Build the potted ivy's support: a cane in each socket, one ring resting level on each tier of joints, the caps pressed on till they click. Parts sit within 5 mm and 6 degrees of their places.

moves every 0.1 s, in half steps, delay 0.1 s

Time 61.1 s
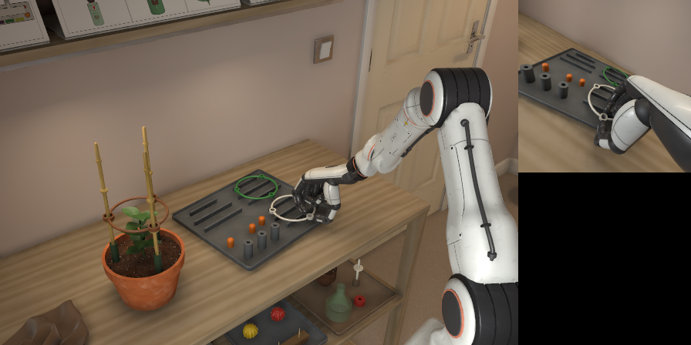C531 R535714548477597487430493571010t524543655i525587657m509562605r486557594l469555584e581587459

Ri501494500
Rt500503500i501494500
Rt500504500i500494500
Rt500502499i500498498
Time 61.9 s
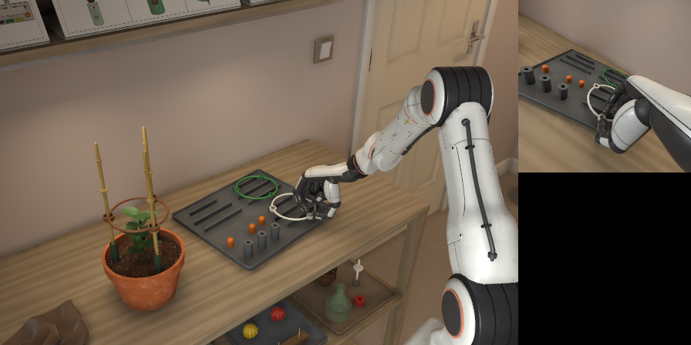C531 R535711548477597488430493571003t524547655i526581657m509562601r486557591l470556581e581586459

R480420478t500508497i501492496m500500496r500500496l501501497
R464412464i502491496m500500496r500500496l500501497
R452416450t501509496m500500496r500501496l500501497
R445418444t501510496i502490495m500500496r500501496l500501497
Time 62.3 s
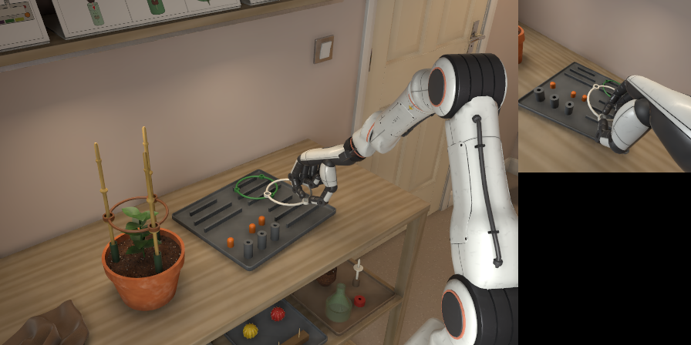C531 R530695542477597488430492571003t524547655i526580657m509562596r486557586l470557577e580577449

R445418444498500499500m500500496r499501496l500501497
R445418444m500501496r499501497l500501497
R443416444498500499500
R442418442m500502498r500502498
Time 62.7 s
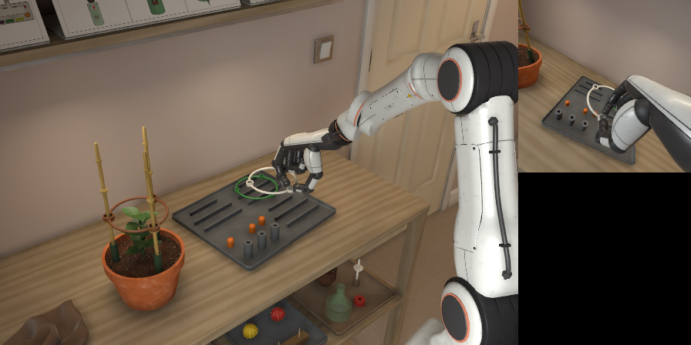C531 R518677530478597488431493572003t524547655i526580658m509563591r486558581l469559574e578567433

R444418442498500499500
R445418444
R445416444498500500500r499502499l500500499
R445418446
